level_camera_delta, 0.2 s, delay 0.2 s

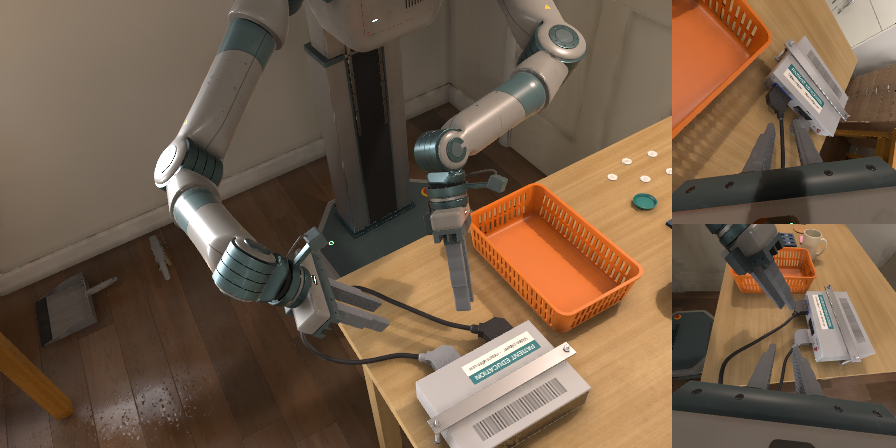R -47 788 539, 64 75 17, 26 0 -97, 30. L 104 836 587, 7 80 -60, -24 -56 -79, 33. Camera 914, -10 72 69, 99 14 0

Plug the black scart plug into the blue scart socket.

R500500500 L487435516501500500500
